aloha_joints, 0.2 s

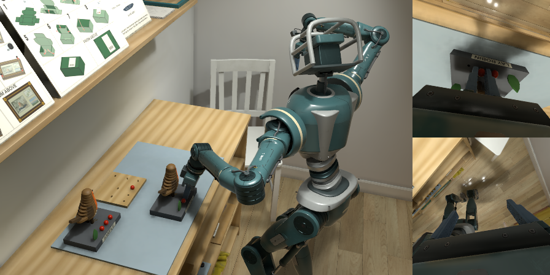R joints 3 122 30 119 -45 99 -139, 287 -302 1187, 0 0 -100, 0 -100 0, 110. L joints 93 114 -105 134 -112 72 -128, 274 456 901, 23 12 -97, -46 89 0, 16. Torso joints 384. Base. Camera -668 1391 1979, 57 -63 -53, -73 -68 2
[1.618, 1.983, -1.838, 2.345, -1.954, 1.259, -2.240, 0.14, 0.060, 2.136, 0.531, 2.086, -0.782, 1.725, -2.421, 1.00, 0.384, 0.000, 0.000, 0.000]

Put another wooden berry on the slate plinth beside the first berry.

[1.616, 1.981, -1.838, 2.337, -1.942, 1.255, -2.243, 0.06, 0.060, 2.139, 0.534, 2.082, -0.779, 1.726, -2.422, 1.00, 0.384, 0.000, 0.000, 0.000]
